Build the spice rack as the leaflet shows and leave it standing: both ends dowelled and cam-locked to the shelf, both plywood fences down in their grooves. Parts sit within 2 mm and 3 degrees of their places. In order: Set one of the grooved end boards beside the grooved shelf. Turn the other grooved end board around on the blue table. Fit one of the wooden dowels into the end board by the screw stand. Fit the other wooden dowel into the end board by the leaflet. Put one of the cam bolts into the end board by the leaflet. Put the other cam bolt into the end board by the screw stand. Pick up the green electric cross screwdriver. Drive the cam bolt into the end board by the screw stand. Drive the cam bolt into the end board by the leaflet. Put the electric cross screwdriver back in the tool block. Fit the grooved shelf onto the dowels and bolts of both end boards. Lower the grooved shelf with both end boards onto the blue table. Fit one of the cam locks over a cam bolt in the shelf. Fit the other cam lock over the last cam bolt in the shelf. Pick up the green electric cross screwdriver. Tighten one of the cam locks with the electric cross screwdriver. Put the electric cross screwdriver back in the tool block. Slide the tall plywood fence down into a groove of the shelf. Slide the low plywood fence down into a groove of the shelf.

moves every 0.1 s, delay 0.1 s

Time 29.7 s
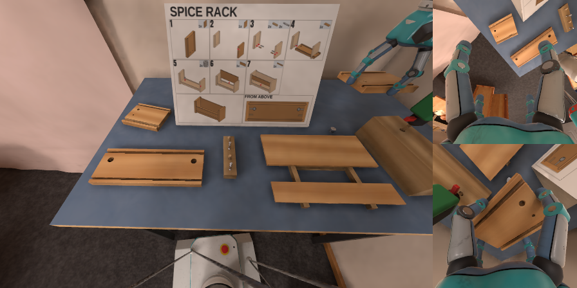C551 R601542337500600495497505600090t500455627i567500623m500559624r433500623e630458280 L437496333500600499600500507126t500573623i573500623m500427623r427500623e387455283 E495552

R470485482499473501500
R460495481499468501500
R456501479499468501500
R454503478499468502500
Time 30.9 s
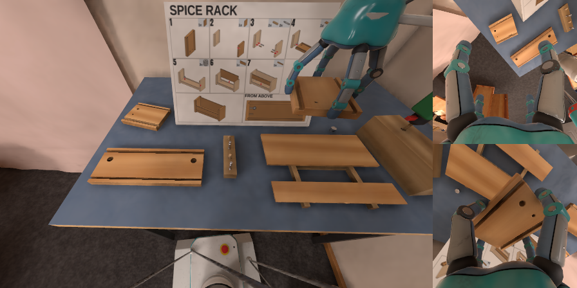C551 R549537312504600494402505520090t500455627i567500623m500559624r433500623e612458296 L437495333500600499600500507126t500573623i573500623m500427623r427500623e387455283 E495552

R454502478499468501500
R454501478499468502500e455504517
R455501478499468502500
R455502478499468501500
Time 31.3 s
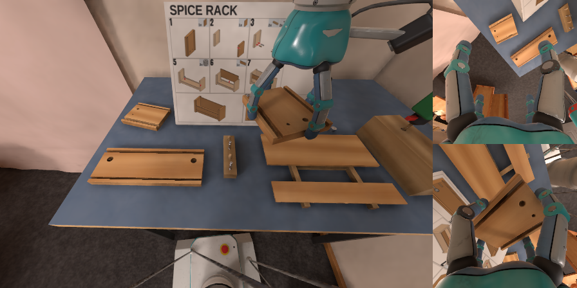C551 R528538303505600495404503471090t500455627i567500623m500559624r433500623e594461304 L437495333500600499600500507126t500573623i573500623m500427623r427500623e387455283 E495552

R455503478499468501500
R460508476499469502500
R467516473499469503500
R477528470499469504500
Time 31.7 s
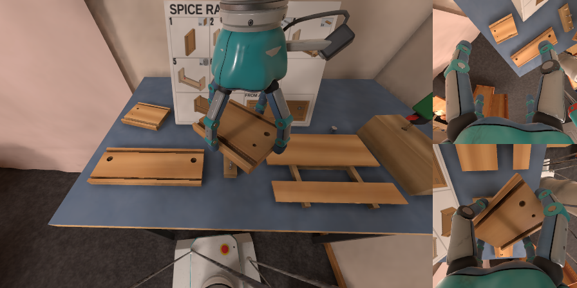C551 R509541293506600496429501429090t500455627i567500623m500559624r433500623e574464308 L437494333500600499600500507126t500573623i573500623m500427623r427500623e387454283 E495552

R486538468499470504500
R491544466499469504500
R494544466499470504500e480529491
R496534473499477504500e484520492
